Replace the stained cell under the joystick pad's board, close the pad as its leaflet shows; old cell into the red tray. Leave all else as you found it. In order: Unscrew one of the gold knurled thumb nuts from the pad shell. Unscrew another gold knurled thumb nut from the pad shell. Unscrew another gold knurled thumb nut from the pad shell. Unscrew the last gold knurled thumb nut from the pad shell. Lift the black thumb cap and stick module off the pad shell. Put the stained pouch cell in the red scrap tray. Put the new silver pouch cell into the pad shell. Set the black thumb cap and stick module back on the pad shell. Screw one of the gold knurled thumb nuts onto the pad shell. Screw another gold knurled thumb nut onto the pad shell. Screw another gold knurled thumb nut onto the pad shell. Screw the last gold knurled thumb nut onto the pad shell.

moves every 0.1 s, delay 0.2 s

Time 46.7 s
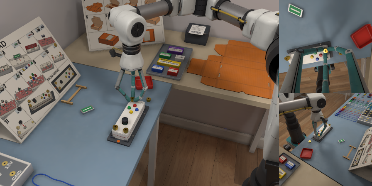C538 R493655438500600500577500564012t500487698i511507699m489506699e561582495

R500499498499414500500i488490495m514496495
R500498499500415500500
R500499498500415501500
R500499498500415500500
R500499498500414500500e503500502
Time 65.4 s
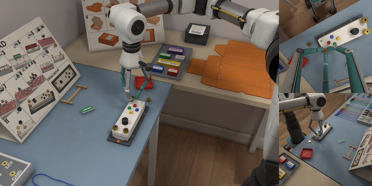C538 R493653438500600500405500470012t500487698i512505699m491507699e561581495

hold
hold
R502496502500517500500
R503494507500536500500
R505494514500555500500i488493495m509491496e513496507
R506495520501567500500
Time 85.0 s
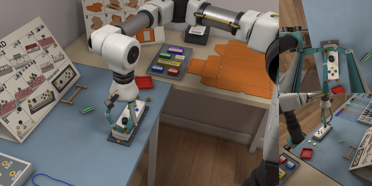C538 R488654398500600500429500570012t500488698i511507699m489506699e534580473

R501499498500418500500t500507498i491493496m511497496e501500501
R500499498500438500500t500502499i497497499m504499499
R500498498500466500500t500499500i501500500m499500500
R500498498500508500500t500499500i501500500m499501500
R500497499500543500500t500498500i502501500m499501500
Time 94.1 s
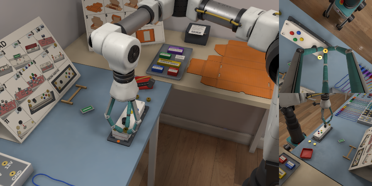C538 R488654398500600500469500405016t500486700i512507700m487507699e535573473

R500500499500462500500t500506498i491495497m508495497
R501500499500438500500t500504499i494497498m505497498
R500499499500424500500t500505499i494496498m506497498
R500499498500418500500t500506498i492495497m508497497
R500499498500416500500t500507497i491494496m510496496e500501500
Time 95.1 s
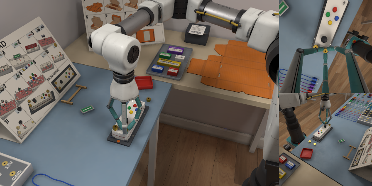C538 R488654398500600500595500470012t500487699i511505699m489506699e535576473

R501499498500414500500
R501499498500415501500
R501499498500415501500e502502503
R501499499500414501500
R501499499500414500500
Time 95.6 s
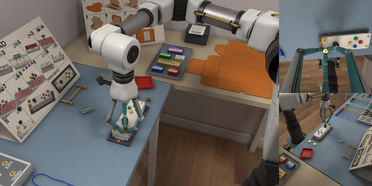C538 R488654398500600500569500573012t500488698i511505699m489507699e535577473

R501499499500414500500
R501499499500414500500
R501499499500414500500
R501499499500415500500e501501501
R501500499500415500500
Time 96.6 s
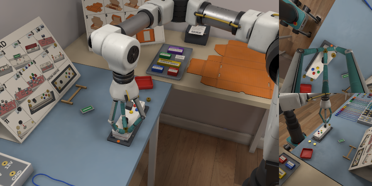C538 R488654398500600500400500508012t500488698i510506699m489507699e534579473

R500493499500440501500
R501494499500462501500
hold
Rt500506498i489495496m511493495
R500499498t500504499i491497497m509495496
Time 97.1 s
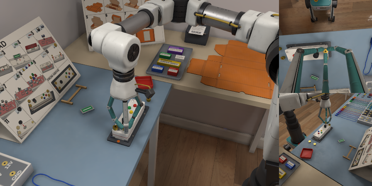C538 R488652398500600500420500439012t500488698i511506699m489507699e535579473

hold
Rt500505499
R500498496500512500500e499496499
R499495492500531500500
R497494486500552500500
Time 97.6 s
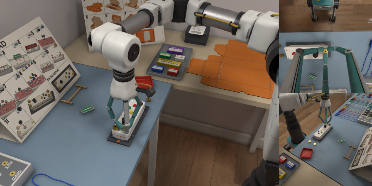C538 R488652397500600500421500439013t500487699i510506699m488507699e534579473

R495495479500567499500
R494497475500576499500
R493498472500580500500t500507498i490495497m512494496
R493500473500581500500t500508497i488494496m513493495
R493501474500582500500t500509497m514492495e487497480
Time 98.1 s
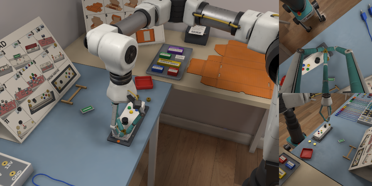C538 R486651391501600500401501516012t500488699i510506699m488507699e530577468

R494505477500582500500t500508497i487494495
R495509481500583500500
R497514486500583501500
R499519491500583501500
R500522494500581501500
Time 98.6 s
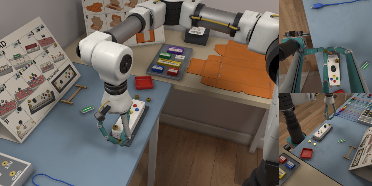C538 R484654383500600500467500595012t500488698i510506699m488507699e526577461

R500524497500578500500
R501522498500563500500
R500519499500542500500t500507498i488495495m513492495
R500512499500522500500t500503499i494497498m506496498
Rt500499500i501500500m500501500
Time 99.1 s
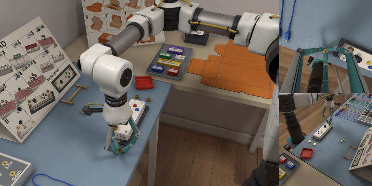C538 R483662381500600500556500583012t500488698i510506699m488507699e525581460

R501502499500502500500i501501500m499501500
Rt500499500i502501500m499501500
Rt500498500i502501500m498501500
Rt500497500i503502500m497501500
Rt500496500m497502500
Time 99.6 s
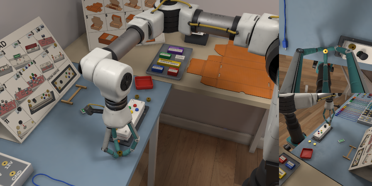C538 R483664381500600500562500579018t500485699i513507699m486508699e525582460

Ri504502500
Rt500497500i503502500m498501500
R501494499500507500500t500498501
R501486499500518500500
R500477498500536500500e500486500
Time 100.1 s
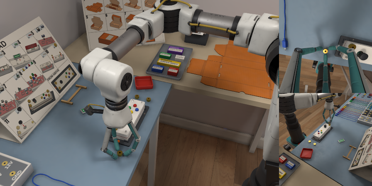C538 R483664381500600500563500578027t500481699i517510699m483510699e525582460

R500471498500553500500
R500470499500566500500
R500471501500574499500
R499474505500577499500
R498478509500578499500
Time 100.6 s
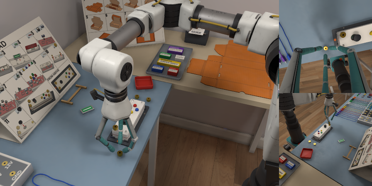C538 R483655381499600499597501524027t500480700i517510699m482510699e525576460

R497484514501578500500
R496488519501578500500e509488512
R495493523500578500500t500503499i497498499m503498499e510490513
R495496526500579500500t500507498i492495498m508495498
R494498528500579500500t500502500i498499500m502499500
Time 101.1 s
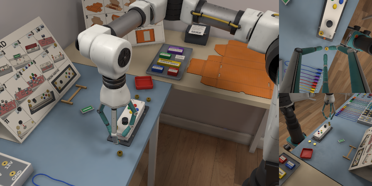C538 R482648387500600500571500430026t500481699i517510699m483510699e528571464

R494500529500578500500t500498501i502501501m498501501
R494505527500573499500
R495512524500564499500
R496517517500547500500t500499500
R498518509500529500500t500501500
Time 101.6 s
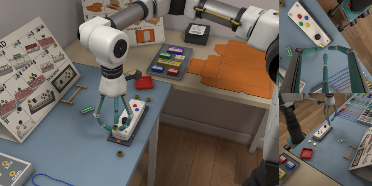C538 R480649398500600500480500402024t500481700i516509699m484509699e532570470

R499514504t500505500i496498500m504498500
hold
Rt500505500i496498500m504498500
Rt500501500i499500500m501500500
R501500498t500504498i495497498m504498498
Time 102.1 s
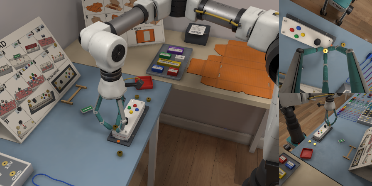C538 R479655401500600500456500410016t500486700i513507699m487507699e533573471

Rt500508497i491495497m509495497
Rt500505498i495497498m505497498
Rt500505499i495497498m506497498
Rt500506498i494496497m507496497
Ri493496497m508495497
Rt500507498
Rm509495497
Ri492496498
R500499499500485500500
R500499499500460500500i492496497
R500499499500437500500t500508497m510494496
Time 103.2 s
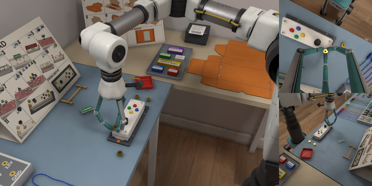C538 R479655401500600500462500408013t500487699i510506699m488506699e533573471

R500499498500423500500i492495496e501503502
R501499498500418501500
R501499498500416501500t500509497i491492496m512496496
R501499498500415501500m513497496
R501499498501414500500i491491496
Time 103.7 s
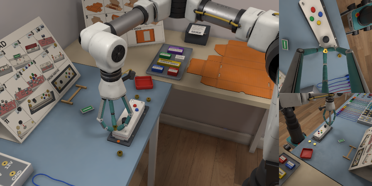C538 R479655401500600500547500412012t500487699i510508698m488504698e533574471

R501499499501414500500m513498496
R501499499501414500500
R501499499500414500500e502503503
R501499499500414500500
R501499499500415500500
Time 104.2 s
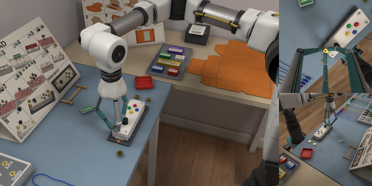C538 R479655401500600500600500504012t500487699i511507698m489505698e533576471

R501499499500415500500
R500499499500415500500
R500499499500414500500i489491495
R500499499500414500500
R500499499500414500500e501502501
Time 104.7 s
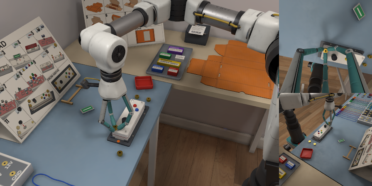C538 R479655401500600500540500592012t500488698i511507698m489506698e533577471

R500499499500414500500
R500499499500414500500
R500499499499414500500
R500499498499415500500i490490495m513498496
R500499498500415500500
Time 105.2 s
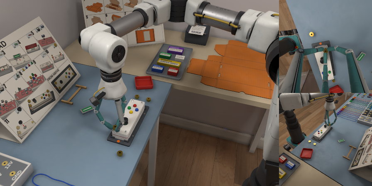C538 R479655401500600500426500568012t500488698i511507698m489506698e533578471

R501499498500415500500i490490496m512498496
R501499498500429500500t500504499i495496498m506499498e500500500
R501498498500453500500t500499500i500501500m500499500
R501497498500491500500i501501500m499500500
R501497498500530500500t500498500m499501500
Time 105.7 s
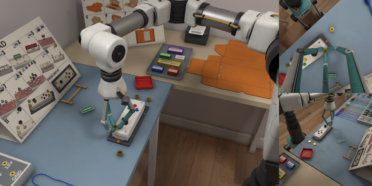C538 R479655401500600500401500486014t500487699i512507699m489506698e533579471

R500497498500559500500t500498500i502501500m499502500
R500497499500576500500
R500497499500582500500
R501498499500584500500m499500500e501496501
R501498499500585500500
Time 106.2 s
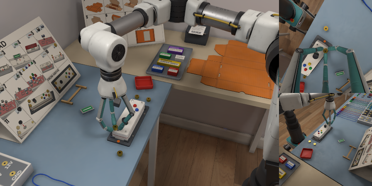C538 R479654401500600500412500547019t500484699i514509699m486508699e533578471

R501498499500585500500t500499500i501500500
R500498499500586500500t500498500i502500500m498501500
R500499499500586500500t500498501i502501501
R500499499500586500500t500498501
R501499499500585500500m499501501
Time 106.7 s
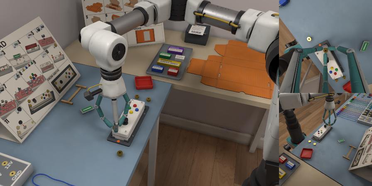C538 R479654401500600500504500600022t500482699i515509699m485509699e533577472

R501499499500585500500e500496500
R501499499500585500500
R501499499500585500500
R501498498500585499500
R501498499500586499500
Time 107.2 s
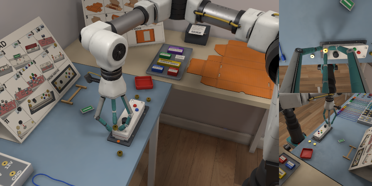C538 R479654401499600500595501530025t500481700i516510700m483510700e533575472

R500498499500586499500e500495499
R500499499501586500500
R500499498501585500500
R501499498500585500500
R501500498500585500500
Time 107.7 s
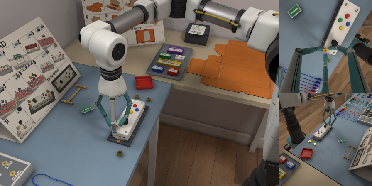C538 R479653401500600500576500435025t500481700i516510700m483510700e533573471

R501500499500586500500
R501501499500585500500t500501500i499499500m501499500e500495499
R500501499500570500500t500506500i495497500m505497500
R500502499500547500500
Rt500505500i495497500m505497500
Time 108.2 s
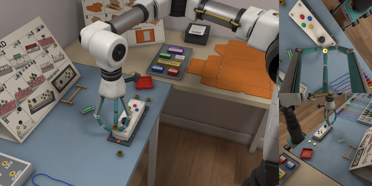C538 R479654401500600500477500403022t500483700i515509700m485509700e533572471

R500501499500511500500t500503498i496497498m505497498
R501501499500489500500t500507497i491495496m509494496
R501500499500462500500t500511496i486492494m514492494
R501500499500438500500i487493495m513492495
R501499499500423500500i489492495
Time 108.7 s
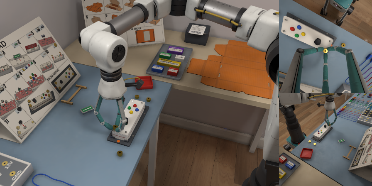C538 R479655401500600500476500403012t500487699i510507699m489506699e533572471

R500499499500418500500i490491496
R500499499500415500500
R500499499500415500500e500504501
R500499498500414501500
R500499498500414501500i490490495
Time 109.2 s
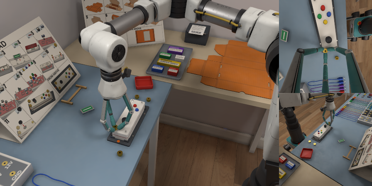C538 R479655401500600500566500424012t500487699i510507699m489506699e533574471

R501499498500414501500
R501500499500414500500
R500500499500415500500
R500500499500415500500e500503500
R500499498500415501500
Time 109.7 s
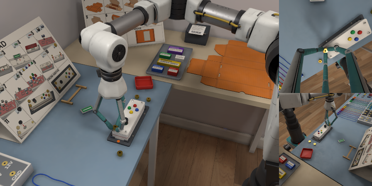C538 R479655401500600500596500526012t500487699i511506699m490506699e533576471

R501499498500414501500
R501499498500414501500
R501500498500414500500
R500500498500414500500
R500500498500414500500i489490495m511491495
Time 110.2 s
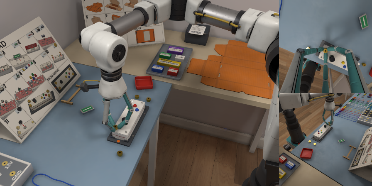C538 R479654401500600500518500598012t500488699i511507699m490507699e533577472

R500499498500414500500e500502500
R501499498500414500500
R501499498500415500500
R501500498500415500500
R501500498500415500500i490490495m511492495
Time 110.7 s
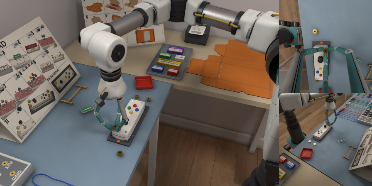C538 R479654401500600500419500559012t500488699i510507699m489506699e533578471

R501499498500429500500t500504499i495495498m505496498
R501499499500453500500t500500499i501500500m500501500
R501499499500476500500t500499500i501501500m499501500
Rt500499500i502501500m499501500
Rt500498500i502500500m499501500
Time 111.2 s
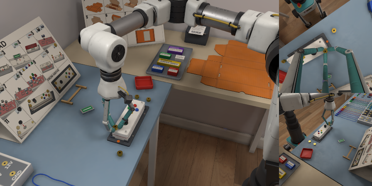C538 R479654401500600500402500480015t500486699i511508699m487507699e533579471

Rt500497500i503501500m498502500
Rm498501500
Rt500498500i502501500m498501500
Rt500498500i502500500
R500498499500515500500m499501500
R500497499500539500500e501496501
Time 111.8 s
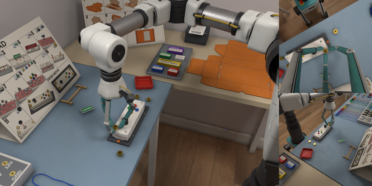C538 R479655401500600500403500478022t500483699i515509699m485509699e533579471

R500496499500562500500
R501497499500576500500
R501497499500582500500
R501498499500585500500
R500498499500585500500
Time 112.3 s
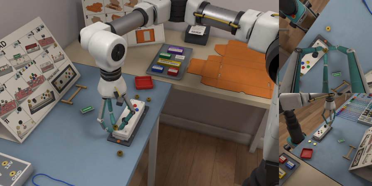C538 R479654401500600500407500537024t500481699i516509699m484509699e533578472

R500498498500586500500e500496500
R500499499500585500500
R501499499501586500500
R501499499500585500500
R501499498500585500500
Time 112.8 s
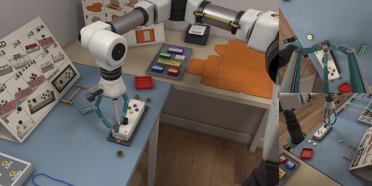C538 R479654401500600500504500600024t500481699i516509699m484509699e533576472

R501499498500585500500
R501499499500586500500e500494499
R501498499500586500500
R500498499500586500500
R500498499500585500500
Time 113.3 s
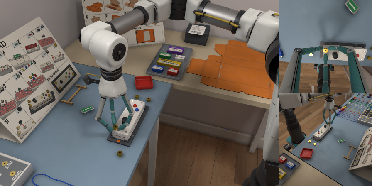C538 R479654401500600500586500550024t500481699i516509699m484509699e533575471

R500499499500585500500
R500499498500585500500
R501499498500585500500
R501499498500586500500e500495499
R501499499500586499500
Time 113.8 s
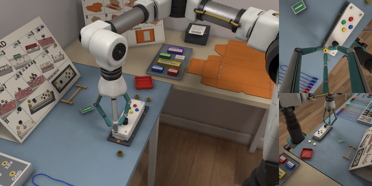C538 R479653401499600500583501444024t500481699i516509699m484509699e533573471

R501500499500586499500
R500501499500585500500t500499500
R500502499500570500500t500503500i496498500m504497500
R500502499500546500500
R501501499500524500500m504497500
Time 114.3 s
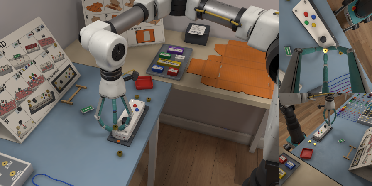C538 R479654401500600500486500401024t500481699i516509699m484509699e533571471

R501501499500510500500t500503500i497498500m503498500
R501500499500489500500t500503501
R501500499500462500500t500503501m501500500e501502502
R500500499500438500500t500501499i497499499m504498498
R500500499500424500500t500505497i492496497m510495496
